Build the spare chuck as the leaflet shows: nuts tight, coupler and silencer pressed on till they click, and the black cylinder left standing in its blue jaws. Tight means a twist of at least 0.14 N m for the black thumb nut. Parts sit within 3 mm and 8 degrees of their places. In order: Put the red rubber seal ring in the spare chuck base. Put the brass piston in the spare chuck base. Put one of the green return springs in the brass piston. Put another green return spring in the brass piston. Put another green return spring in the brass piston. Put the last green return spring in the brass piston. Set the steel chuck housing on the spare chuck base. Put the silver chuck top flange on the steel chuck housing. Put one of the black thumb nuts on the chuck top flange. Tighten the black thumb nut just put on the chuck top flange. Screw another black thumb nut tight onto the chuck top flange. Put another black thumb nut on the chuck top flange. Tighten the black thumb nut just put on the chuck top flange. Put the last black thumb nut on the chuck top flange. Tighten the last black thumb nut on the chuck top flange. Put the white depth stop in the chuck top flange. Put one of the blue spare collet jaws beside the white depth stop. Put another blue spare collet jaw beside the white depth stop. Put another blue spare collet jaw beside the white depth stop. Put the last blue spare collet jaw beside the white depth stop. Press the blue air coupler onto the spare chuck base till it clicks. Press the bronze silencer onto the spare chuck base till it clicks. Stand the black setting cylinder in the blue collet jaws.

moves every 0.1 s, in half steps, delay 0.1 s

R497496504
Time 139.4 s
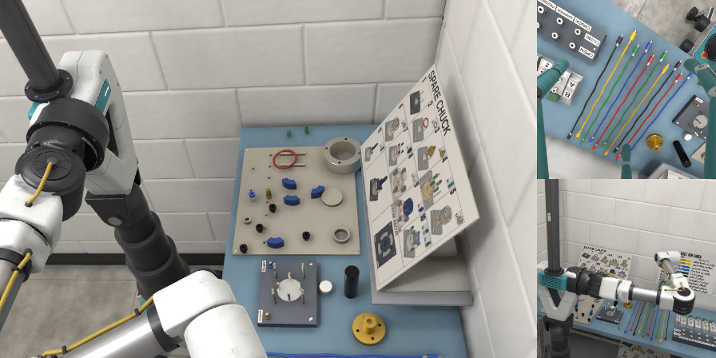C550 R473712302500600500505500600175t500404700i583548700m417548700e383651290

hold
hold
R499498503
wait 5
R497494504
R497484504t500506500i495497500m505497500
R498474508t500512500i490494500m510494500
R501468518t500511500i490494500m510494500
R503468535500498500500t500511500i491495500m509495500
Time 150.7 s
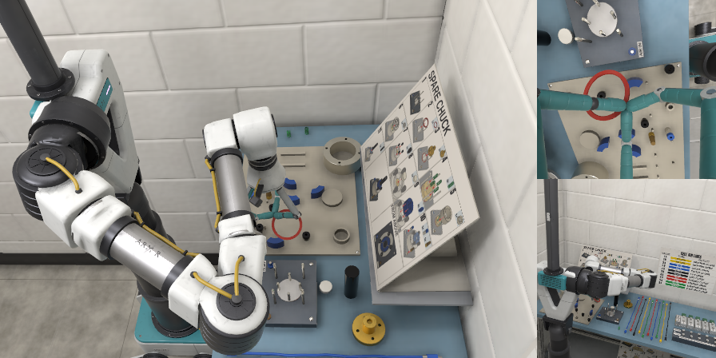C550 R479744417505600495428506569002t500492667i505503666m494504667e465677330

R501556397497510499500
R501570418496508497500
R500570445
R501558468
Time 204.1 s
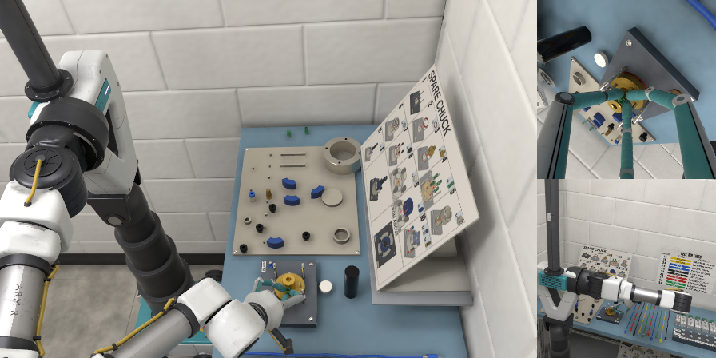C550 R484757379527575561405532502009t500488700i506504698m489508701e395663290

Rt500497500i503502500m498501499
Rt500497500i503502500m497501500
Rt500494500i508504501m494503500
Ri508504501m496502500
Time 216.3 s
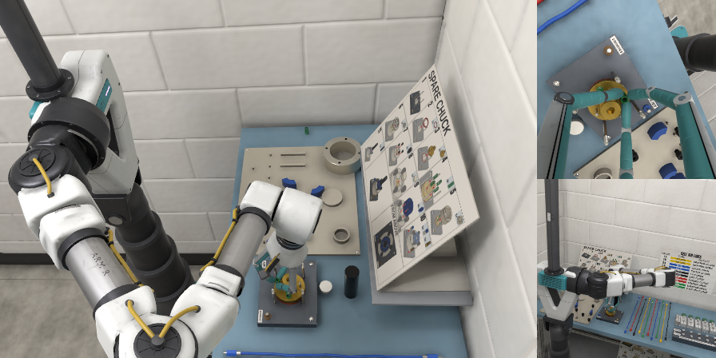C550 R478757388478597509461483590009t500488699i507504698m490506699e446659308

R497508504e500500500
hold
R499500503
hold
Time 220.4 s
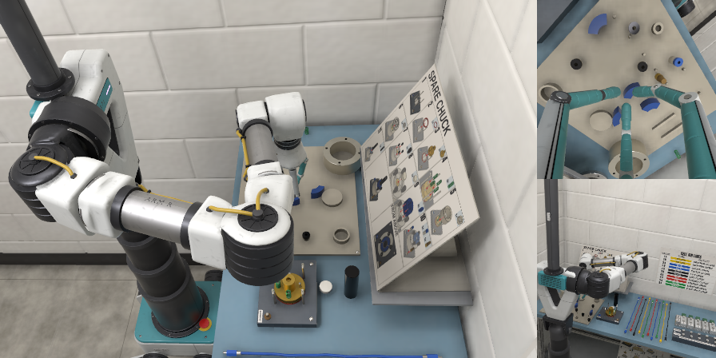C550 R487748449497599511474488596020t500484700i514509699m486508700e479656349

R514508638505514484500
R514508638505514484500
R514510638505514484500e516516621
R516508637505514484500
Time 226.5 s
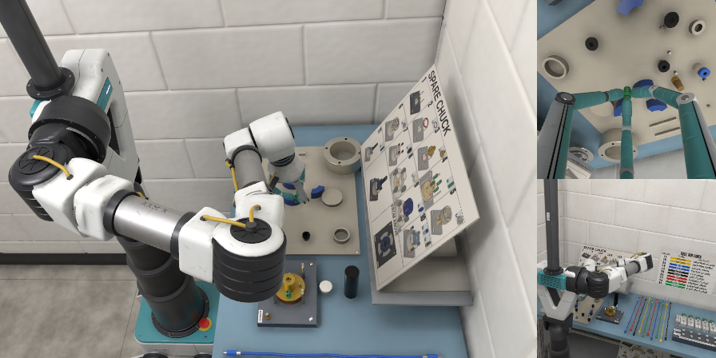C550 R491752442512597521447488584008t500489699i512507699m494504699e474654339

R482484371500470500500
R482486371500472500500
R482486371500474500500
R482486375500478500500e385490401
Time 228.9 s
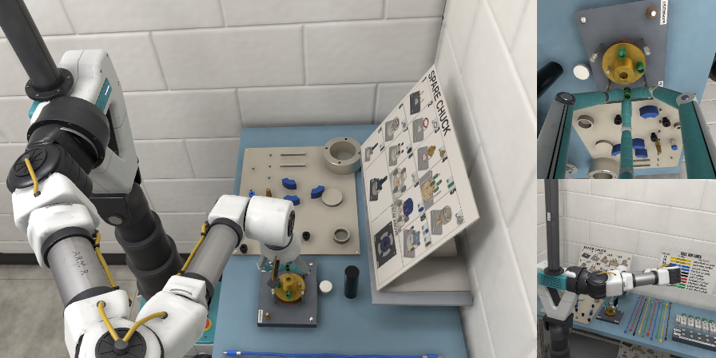C550 R485752395505597526424487563008t500489699i512507699m494504697e438651303

R501498506477500503500
R504498507472500504500
R501502506477500503500
R500506504486500503500
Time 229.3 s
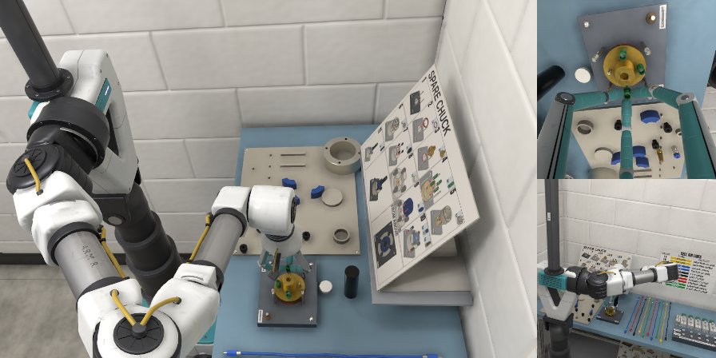C550 R486752395503599516424492564008t500489699i512507699m494504697e444649307

R498510501
R498512501i495496498m501499500
R498512501
R496512502
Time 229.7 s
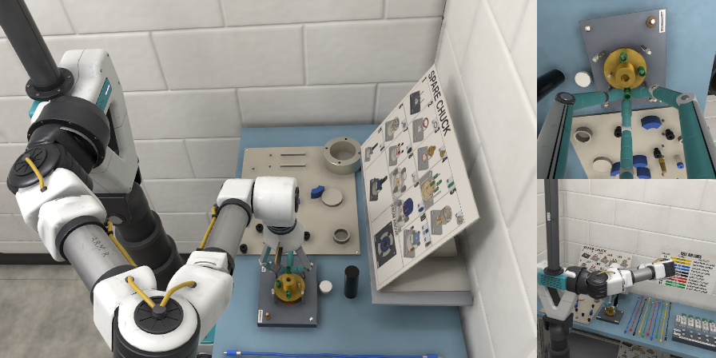C550 R486754394502600509424495565008t500489699i512507699m494504697e449648310

R497510504
R499510503
R499510503
R498512501
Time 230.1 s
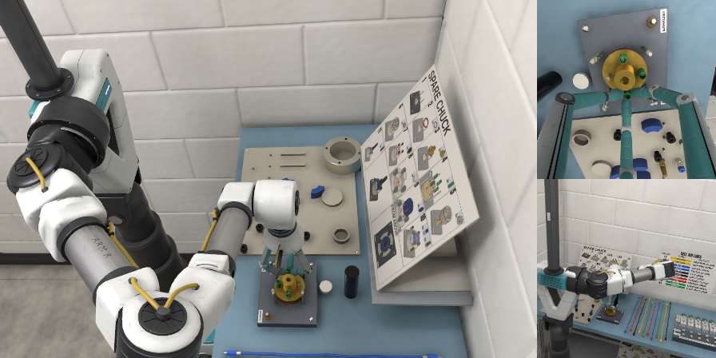C550 R486756394501600509424495565008t500489699i511507699m493504698e449649311

R496510502
hold
hold
hold
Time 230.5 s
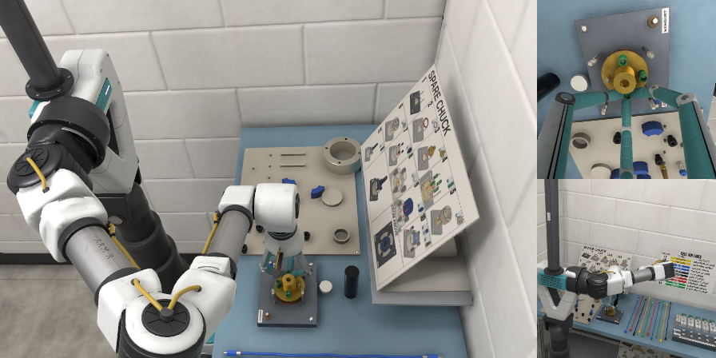C550 R486758394501600510424495565008t500489699i511507699m493504698e449651311

Rt500503500i496496499m502499500
Rt500501500i499499500m501500500
Rt500499500i501500500m499500500
Ri501501500m498501500
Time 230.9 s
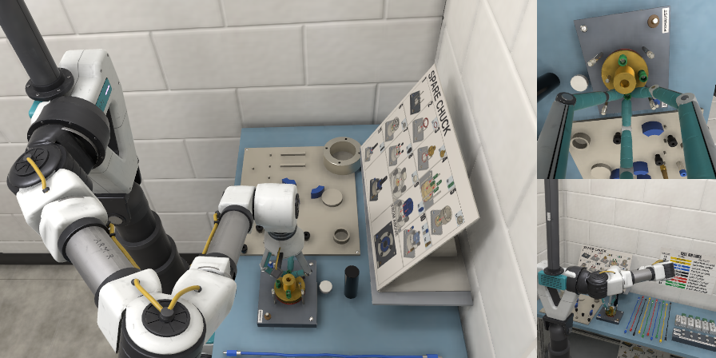C550 R486758394502600510424495565009t500489700i512507700m493504698e450651311

Rt500498500i501501500m498501500
Rt500497500i502501500m497502500
Rt500494500i505502500m494504500
Rt500489500i510505500m489507501
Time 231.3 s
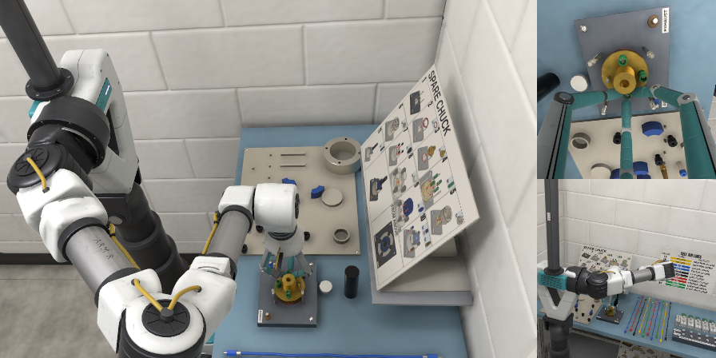C550 R486758394502600510424495565014t500486700i513509700m491505698e449651311

Rt500485500i513507500m485508501
Rt500483500i515508500m484509501
Rt500483500i515509500m484509501
Rt500484500i515509500m484509500
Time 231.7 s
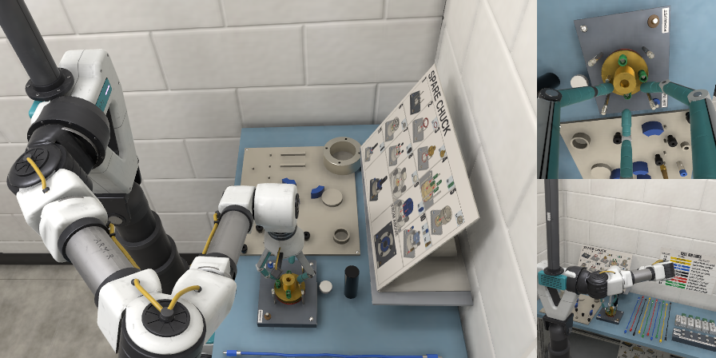C550 R486758394502600510424495565049t500469700i528516700m475515699e449651311

Rt500481500i515509500m485509500
Rt500483500i515508500m485509500
Rt500484500i515508500m485509500
Rt500485500i515508500m485508500
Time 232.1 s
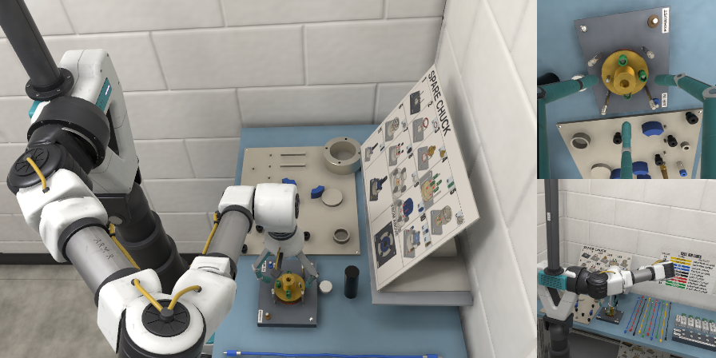C550 R486758394502600510424495565096t500445700i548528700m454526700e449651311

Ri509505500m490506500
Ri503502500
hold
hold
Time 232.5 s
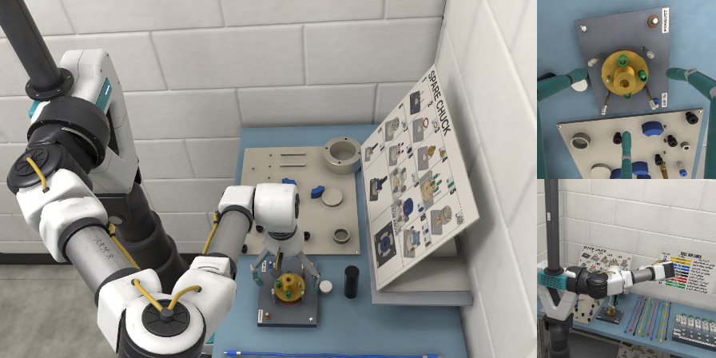C550 R486758394502600510424495565128t500430700i561535700m440535700e449651311

R499496503
R499488503e497486499
R500478504e494486497
R500466509e495480498
R501460515e499480503
R508458527500504500500
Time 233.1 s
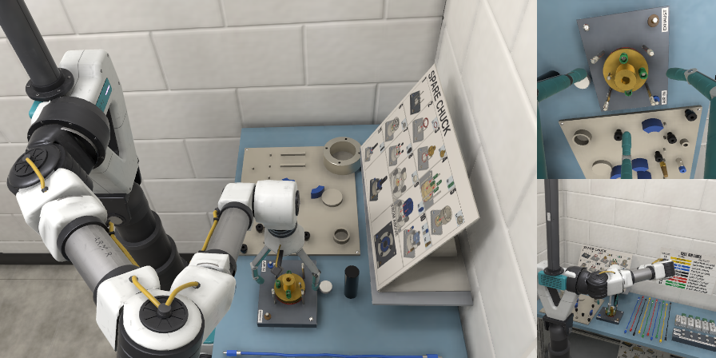C550 R486756395502600510424495565128t500430700i561535700m440535700e449649311

R514464542498506501500
R521476559498508501500
R528482572498510501500
R531490581498514501500
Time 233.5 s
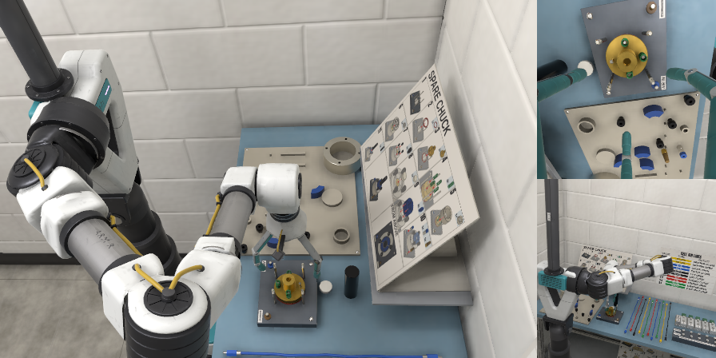C550 R488750400502600509426495567128t500430700i561535700m440535700e454645315

R533492587498516501500
R534494591498518501500e562492580
R534496591498520501500
R534498591498520501500
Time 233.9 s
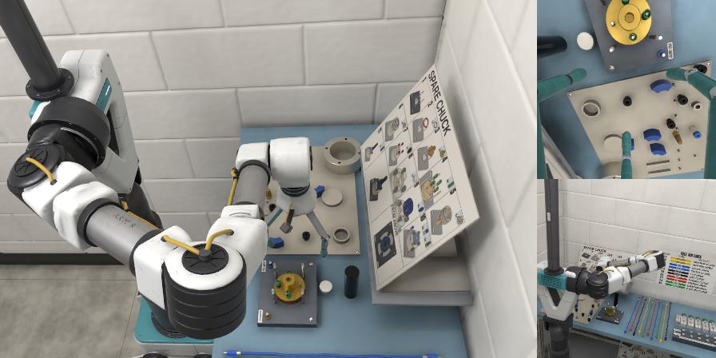C550 R494749414501600508432495573128t500430700i561535700m440535700e465644328

R534498591498522501500
R534498591498522501500
R534498591498524501500
R534496591498524501500e538504586
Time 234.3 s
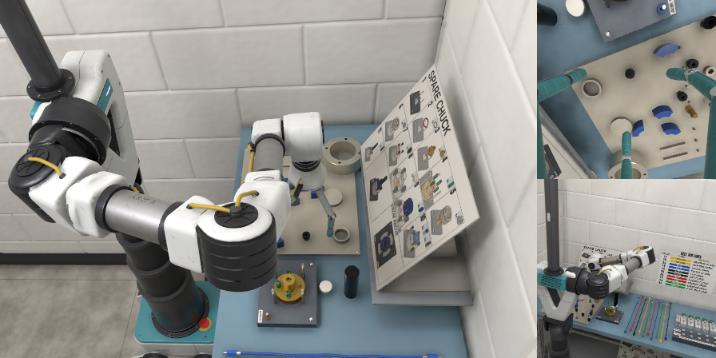C550 R500749429501600506442496581128t500430700i561535700m440535700e474644343

R534498591498524501500e534506588
R534498591498524501500e530504588
R534498591498524501500
R534498591498522501500
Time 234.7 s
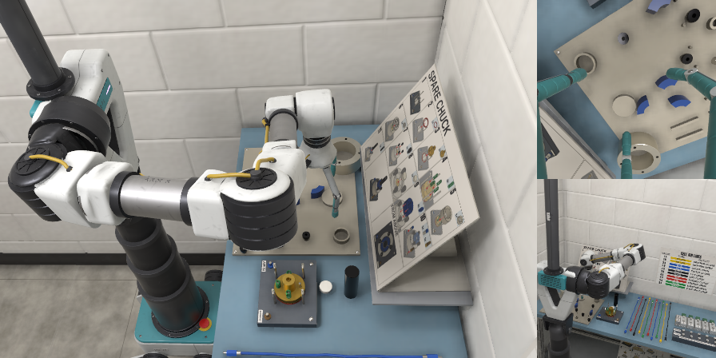C550 R506749444501600504454496588128t500430700i561535700m440535700e481645358

R534498591497522499500
R534498591497522499500
R534498591497522499500e510514595
R534496591497520499500e506510599
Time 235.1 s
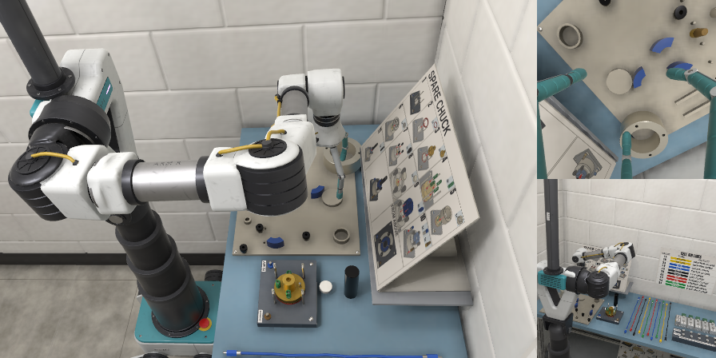C550 R512749459500600503466498594128t500430700i561535700m440535700e484647374

R534496591497520499500
R534498591499518498500
R534498588500516500500
R530502580500514500500
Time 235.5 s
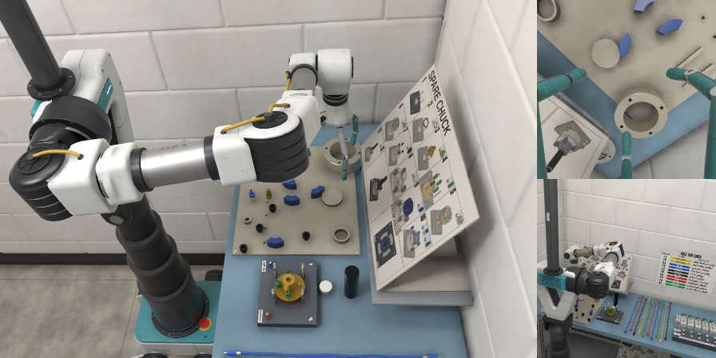C550 R518748474500600501477499597128t500430700i561535700m440535700e485649391

R527502570499510498500
R518512554499508498500
R513520541e488518554
R509524525e492520536
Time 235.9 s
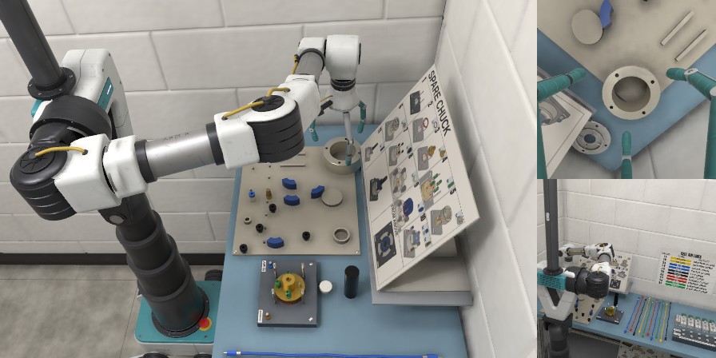C550 R523749486500600500484500599128t500430700i561535700m440535700e484654406

R503522514
hold
R498504501
hold
